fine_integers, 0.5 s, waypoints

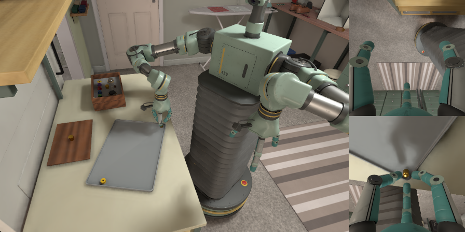R 367 -196 43, 1 0 -100, -76 -65 0, 25, tips 0 -21 146, 18 10 147, -17 10 146. L 363 270 240, 0 0 -100, 0 -100 0, 142, tips 0 82 147, 71 -41 147, -71 -41 147. Base. Camera 870 397 764, -53 -53 -66, -72 69 3
36653,-19579,4290,-28554,13049,-91,2482,0,-2065,14650,1761,1036,14666,-1747,1005,14627,36334,26962,23997,31406,0,-31,14210,0,8201,14657,7109,-4104,14653,-7109,-4103,14653,0,0,0

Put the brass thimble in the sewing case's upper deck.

36922,-19662,3002,-28553,13049,-96,2498,0,-2055,14647,1805,1052,14681,-1791,1027,14697,36361,27000,23978,31418,0,-17,14210,0,8202,14656,7111,-4105,14652,-7110,-4104,14652,42,39,-1
